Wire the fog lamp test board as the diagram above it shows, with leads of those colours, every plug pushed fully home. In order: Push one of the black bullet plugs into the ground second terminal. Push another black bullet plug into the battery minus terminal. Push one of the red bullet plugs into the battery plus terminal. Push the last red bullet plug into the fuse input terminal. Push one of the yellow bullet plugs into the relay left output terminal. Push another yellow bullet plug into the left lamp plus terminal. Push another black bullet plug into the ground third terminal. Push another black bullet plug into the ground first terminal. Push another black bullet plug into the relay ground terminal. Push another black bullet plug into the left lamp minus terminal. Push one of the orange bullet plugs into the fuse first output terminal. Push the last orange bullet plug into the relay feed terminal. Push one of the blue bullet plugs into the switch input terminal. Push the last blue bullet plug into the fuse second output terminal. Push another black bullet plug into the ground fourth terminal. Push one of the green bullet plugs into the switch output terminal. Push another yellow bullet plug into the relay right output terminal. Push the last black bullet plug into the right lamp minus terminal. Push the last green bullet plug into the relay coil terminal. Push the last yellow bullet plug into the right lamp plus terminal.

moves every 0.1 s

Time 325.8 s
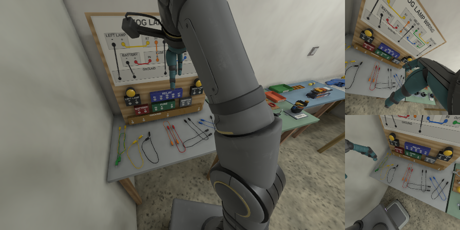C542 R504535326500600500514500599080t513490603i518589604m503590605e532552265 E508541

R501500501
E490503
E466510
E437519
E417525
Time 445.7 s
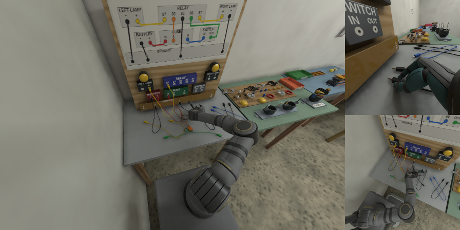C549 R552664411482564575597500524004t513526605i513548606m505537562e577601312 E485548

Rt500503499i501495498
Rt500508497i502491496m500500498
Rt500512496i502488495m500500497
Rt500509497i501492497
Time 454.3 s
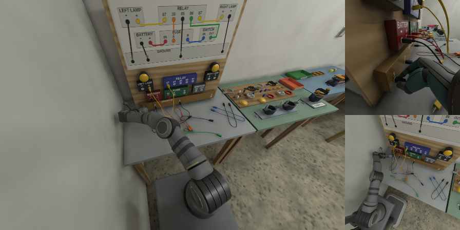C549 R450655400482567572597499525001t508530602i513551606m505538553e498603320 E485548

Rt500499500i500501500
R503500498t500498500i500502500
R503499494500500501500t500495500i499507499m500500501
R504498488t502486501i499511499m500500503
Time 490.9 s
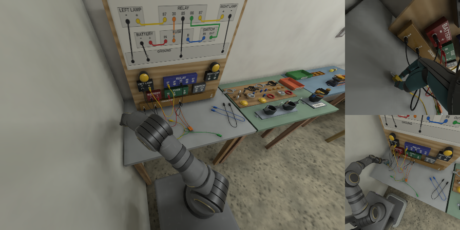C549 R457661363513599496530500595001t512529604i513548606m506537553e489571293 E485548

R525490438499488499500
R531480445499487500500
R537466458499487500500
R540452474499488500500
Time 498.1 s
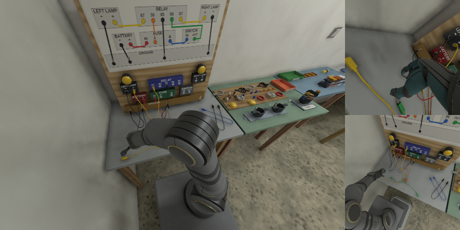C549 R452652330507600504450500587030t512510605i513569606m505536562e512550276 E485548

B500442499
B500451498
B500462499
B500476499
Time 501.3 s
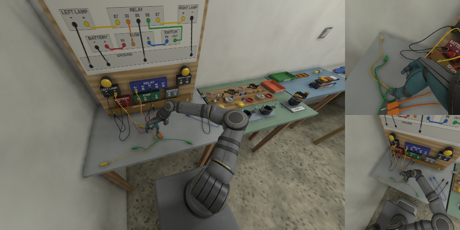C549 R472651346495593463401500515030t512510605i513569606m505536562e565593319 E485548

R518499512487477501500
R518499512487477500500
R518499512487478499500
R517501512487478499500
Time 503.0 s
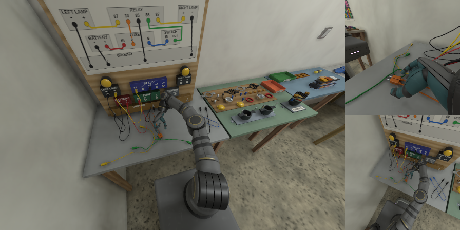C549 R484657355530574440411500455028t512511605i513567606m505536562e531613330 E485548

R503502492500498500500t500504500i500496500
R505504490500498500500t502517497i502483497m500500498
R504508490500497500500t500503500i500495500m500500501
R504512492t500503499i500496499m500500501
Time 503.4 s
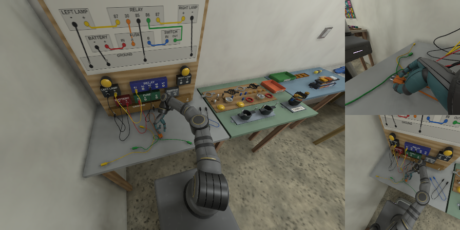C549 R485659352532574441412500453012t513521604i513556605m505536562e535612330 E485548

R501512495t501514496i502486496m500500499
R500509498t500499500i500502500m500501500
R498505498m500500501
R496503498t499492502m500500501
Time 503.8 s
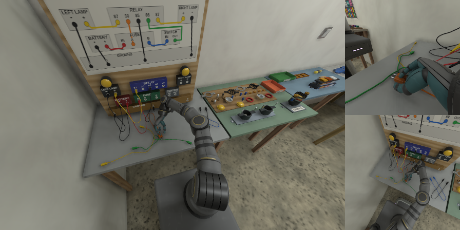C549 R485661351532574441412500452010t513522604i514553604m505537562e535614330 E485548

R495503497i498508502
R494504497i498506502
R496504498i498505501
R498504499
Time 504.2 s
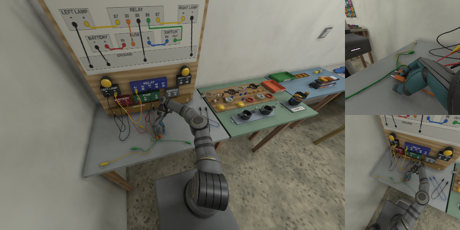C549 R483662350532574441412500452016t513520604i512560606m505537562e535614330 E485548

R501504500
R503503501
R503503501
R503502501i500499500
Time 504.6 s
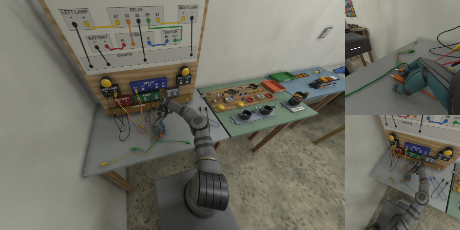C549 R484663351532574441412500452016t513520604i512561606m505537562e535614330 E485548

Ri500498500
hold
Ri501497499
Ri501497499
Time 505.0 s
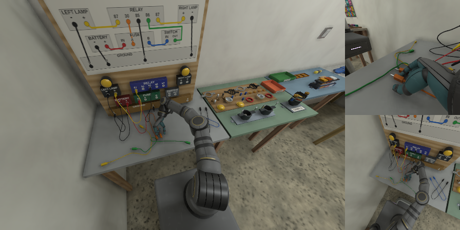C549 R484664351532574441412500452015t513520604i513559605m505536562e535615330 E485548

Ri500497499
Ri500499500
Ri500500501
Rt500504500i500496500
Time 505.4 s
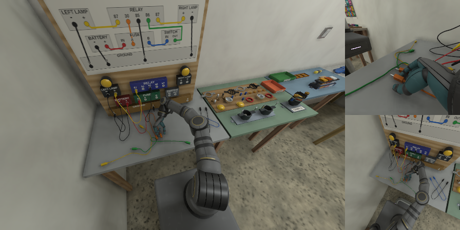C549 R484664351532574441412500452014t513520604i513558606m505536562e535615330 E485548

Ri500495500
Rt500504500i500494500
Rt499504500i500495500
Rt499504500i500494500
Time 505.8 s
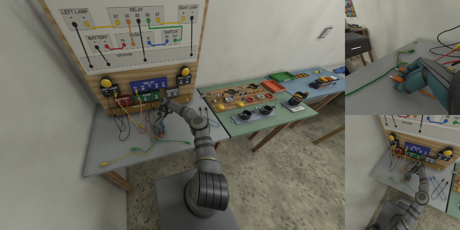C549 R484664351532574441412500452007t513525604i513553606m505536562e535615330 E485548

Rt499504500i500494500
Rt499504500i500494500
Rt500504500i501493499
Rt500503499i501495498
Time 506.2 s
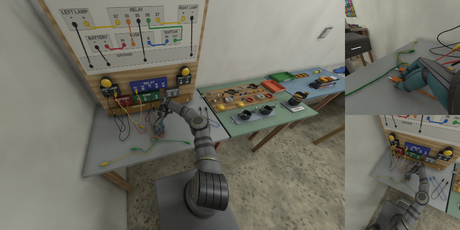C549 R484664351532574441412500452003t513527605i513548606m505536562e535615330 E485548

Rt500508497i501491496m500500498
Rt500512496i502487495m500500497
Rt500510497i502490497
Rt500507498i501493498m500500497
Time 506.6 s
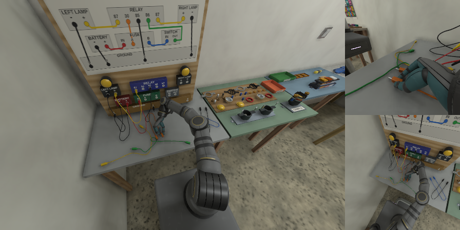C549 R484664351532574441412500452002t513527604i513547606m505537560e535615330 E485548

Rt500505498i501495498
Rm500500497
hold
Rm500500498
hold
R500498500
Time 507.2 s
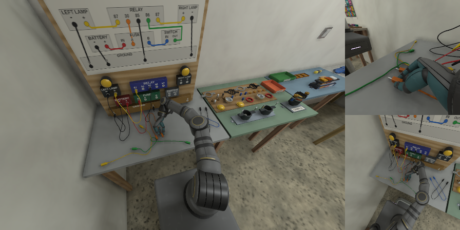C549 R484664351532574441412500452002t513527604i514548605m505537556e535615330 E485548

R500493500501501500500e505499500
R500485499501502500500
R500474499502503500500
R501463499502506501500
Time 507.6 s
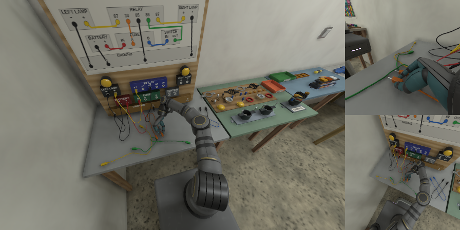C549 R484661350532575441412500453002t513527604i514548605m505537556e537613330 E485548

R502454502502512501500
R505450506502518501500
R507451510501522501500
R508455512501524501500e533479490
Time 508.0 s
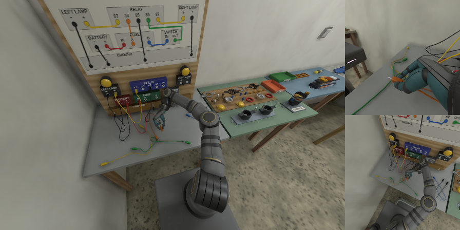C549 R485645352521577439405501468002t513527604i514548605m505537556e546605329 E485548

R509459514500525501500e532484489
R509462514500526500500
R509464515500526500500
R509467515500526500500
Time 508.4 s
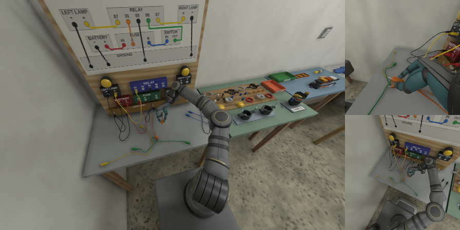C549 R487633356503577436400501495002t513527604i514548605m505537556e555599325 E485548

R508468514500526500500
R507470514500526500500
R505472514501526500500
R503475513501525500500
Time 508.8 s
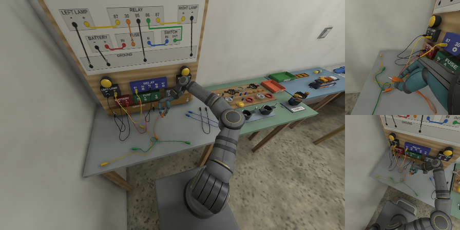C549 R488624361486577438403501524002t513527604i514548605m505537556e563593320 E485548

R502476513502525500500
R500478512502525500500
R498480512502526500500
R496482511502526499500e513480479
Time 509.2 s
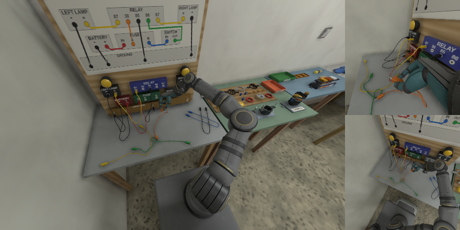C549 R488617364471578445411500546002t513527604i514548605m505537556e568586314 E485548

R495483511502526499500
R493484511503525498500
R492485510503525498500
R490487510503525497500t501506499
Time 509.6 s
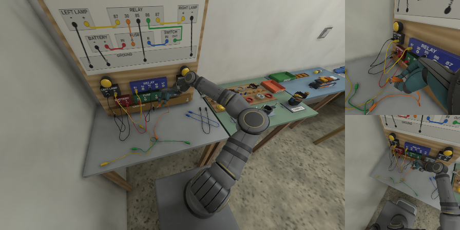C549 R485611369458580458430500572002t513527604i514548605m505537556e570579307 E485548

R489489509503526497500
R488490510503526497500
R486491509502525497500
R485491509502525497500
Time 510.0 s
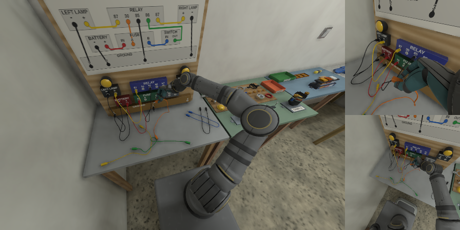C549 R481608372451583474453500588002t513527604i514548605m505537556e566567300 E485548

R484492509502525496500
R483494509502525495500
R483494509502525495500
R482494509501525495500t502506498
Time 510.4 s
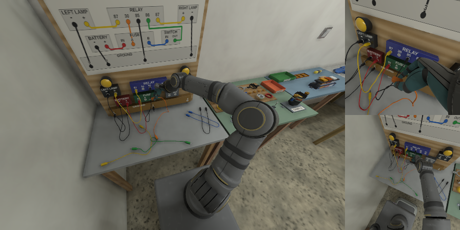C549 R476606376450586489478500598002t513527604i514548605m505537556e553556293 E485548

R483494509501526495500
R483493509501526496500t502507498
R483493508501526496500t501508498i501493498m500501499
R484493508501526497500t500509497i501491497m500501498
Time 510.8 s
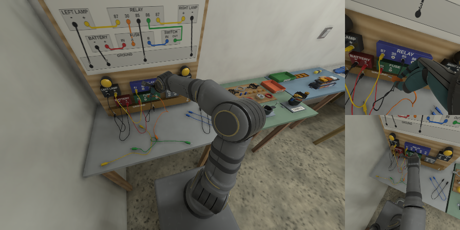C549 R471605379453588501503501600002t514528604i514548605m505537556e537550288 E485548

R486494508501526498500t500510497i501490496
R487496507501526499500m500500498
R488498506501526501500t500507498i501492497
R488500506501526502500t500506498i501494498
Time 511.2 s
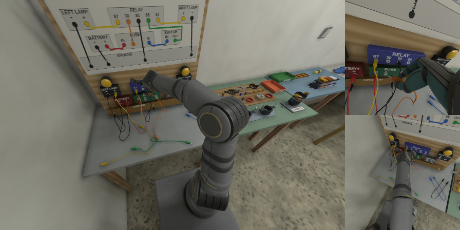C549 R466604381457589515534500594002t514528604i513548605m505538553e529550289 E485548

R490502505502526503500t501505499i501495499m500500501
R491503504502526503500
R492504503503526504500i501494498m500500502
R494505502504525504500t500505499
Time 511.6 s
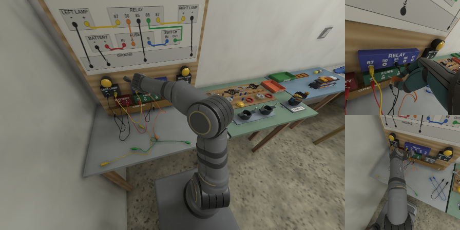C549 R463604383461587529559500581002t514528604i514548606m505538554e524553293 E485548

R495507502505525505500e485510513
R496508501506525505500e485510513
R496510501506525506500
R496512501507524505500
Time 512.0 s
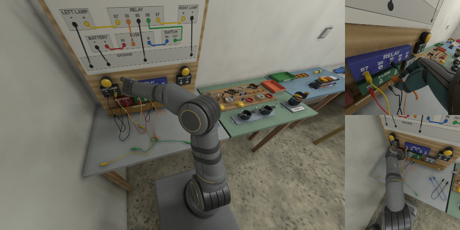C549 R462607384466583544578499562003t514527604i514548605m505538555e519556297 E485548

R496515503507524505500
R495520505508524504500
R494529509507523503500
R492538513506520502500
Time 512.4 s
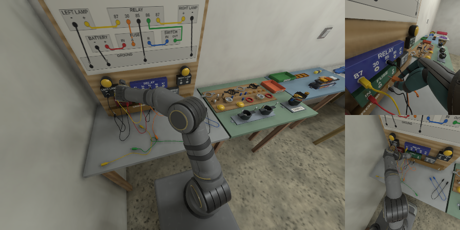C549 R461611386474579556591500542003t514527604i514548605m505538555e511562302 E485548

R492545517504514501500t500506498
R493545519
R495541517500504500500t500507498i501494498
R496534514t500505499i501493498
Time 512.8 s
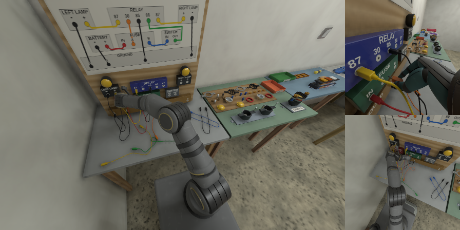C549 R458626391483576563596499528002t514528604i513548605m505538555e503572308 E485548

R498526511
R498518508
R499510505
R500505502
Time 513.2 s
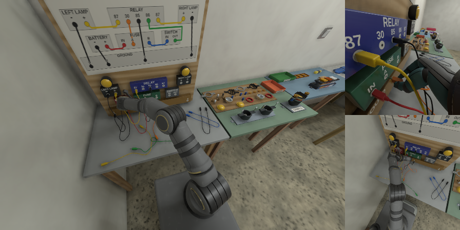C549 R457634394483576563596499527003t513527605i514548605m505538555e501577311 E485548

hold
hold
hold
hold
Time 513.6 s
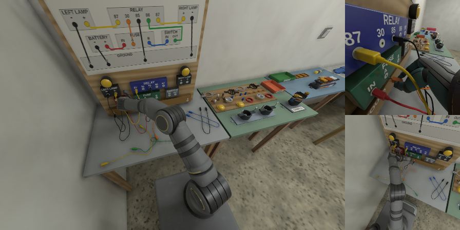C549 R457634395483576563596499527003t513527605i514548605m505538555e501578311 E485548

hold
hold
R501499502
R502498503
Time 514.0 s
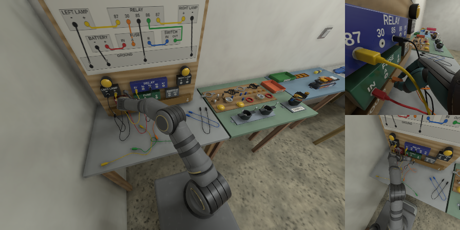C549 R457634395483576563596499527003t513527605i514548605m505538555e501578311 E485548

R502498505
R501498506
R500499507
R499500507
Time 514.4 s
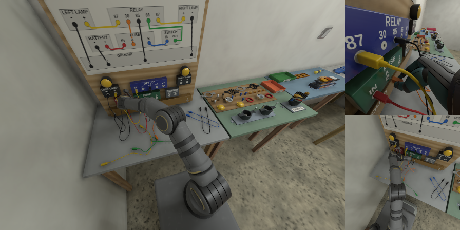C549 R457634396483576563596499527003t513527605i514548605m505538555e500579312 E485548

R499500506
hold
Rt500507498i501493498
Rt501508498i501491497
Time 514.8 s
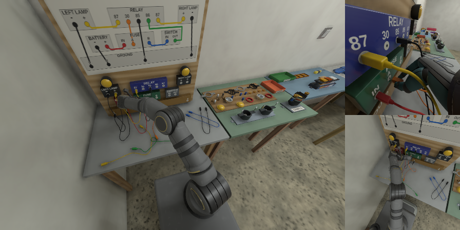C549 R457634397483576563596499527003t512527604i513548606m505538555e500580312 E485548

Rt502509497i502490496m500500499
Rt502510497i502489496m500500498
R500501503t502515495i503484494m500500499
R499502505t503524490i505476488
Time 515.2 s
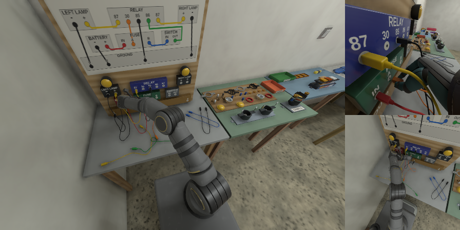C549 R457634398483576563596499527002t512528604i514547605m505538554e500580312 E485548

R498502508t504528487i505472484
R497502510m500500499
R496502511i506472484
R496502510t505528487
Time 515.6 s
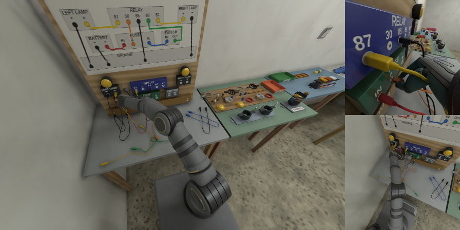C549 R457634400484576563596499527001t510529604i513547605m505538553e498582313 E485548

R495502509i506471484
R494502509
R493503509
R492503510
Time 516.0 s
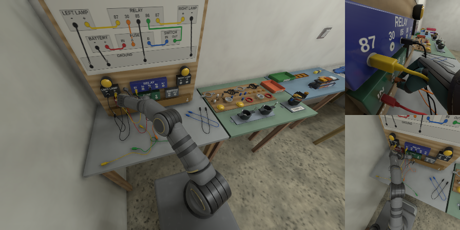C549 R456634401484576563597499526000t507531603i513548606m505538553e497585314 E485548

R492504510
hold
hold
Ri507468482
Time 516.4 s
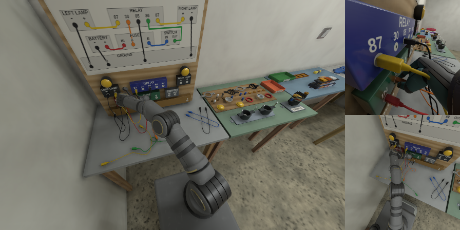C549 R455634402484576563597499526000t506531603i513549606m505538553e495587314 E485548

R496504505500499501500
hold
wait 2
R498502503t508522490i506472486
R500501501t503510497i502487496
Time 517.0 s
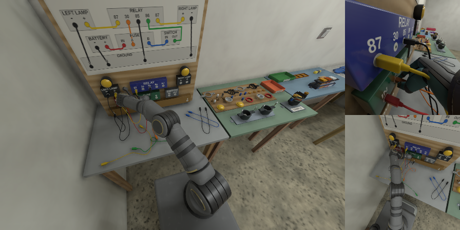C549 R455634402484576563597499526000t506531603i513549606m505538553e496587314 E485548

R501501500t500499500i500501500
R502501500t500499500
R502501499t500498500i500501500
R502500498t500498500i500501500
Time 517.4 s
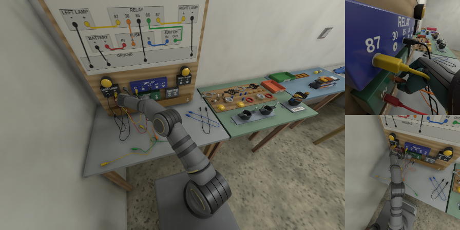C549 R456634401483576563596499527003t506529603i513552607m505538553e497584313 E485548

R503499494t501496500i500504499m500500501
R504497489500499501500t504489501i500511498m500500503e510486498
R507491480t505491501i500509499m500500504
R509484472501499501500i500505500
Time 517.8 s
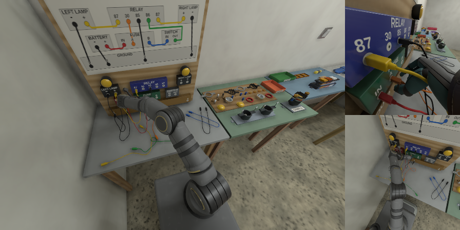C549 R456633398482576563596500527015t509521604i513560605m505538556e500580312 E485548

R510471467501498501500t503498500m500499506
R511459466501497501500i500499500m500499506
R511451469499492500500
R511450472497487499500t501500501
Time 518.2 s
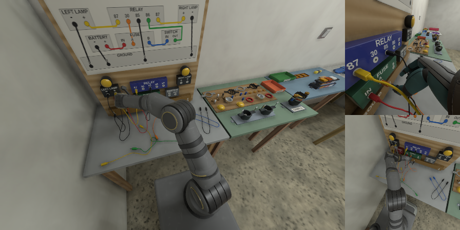C549 R459620387478575562595501533017t512519604i513560605m505536562e507567305 E485548

R511458479495483497500
R509468486493479496500
R507478492493478495500
R506484495492476495500
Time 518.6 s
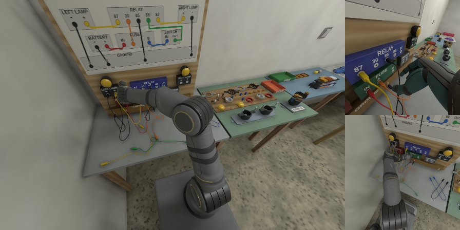C549 R461611382470579553587500550017t513519605i513560605m505537562e515557297 E485548

R506487496492476495500
R506489497492476494500
R506491499493476494500
R505493499494476493500e517493493
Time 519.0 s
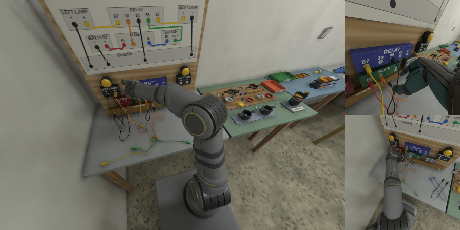C549 R463607380463586535568500573017t513519605i513560605m505537562e521553292 E485548

R505494500495476493500
R505494499495475493500
R505495499496475494500
R506496499497475495500
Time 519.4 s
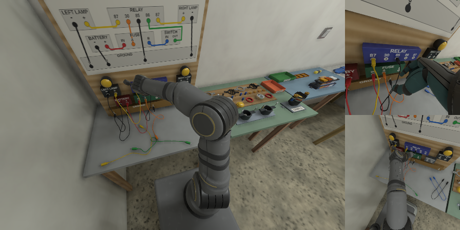C549 R464606379462590520546500589017t513519605i513560605m505537562e526551290 E485548

R507497499498475495500
R508498498498475496500
R509498498499474496500
R509499497499474497500
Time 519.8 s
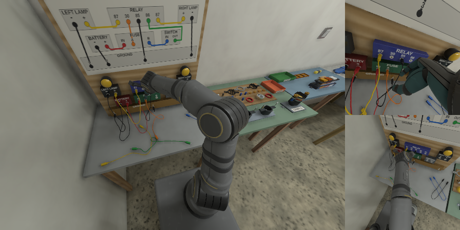C549 R466605378462592509524500597017t513519605i513560605m505537562e530550288 E485548

R510501497500474498500
R510502497500474499500
R511503497500474500500
R512503496500474501500e531508512
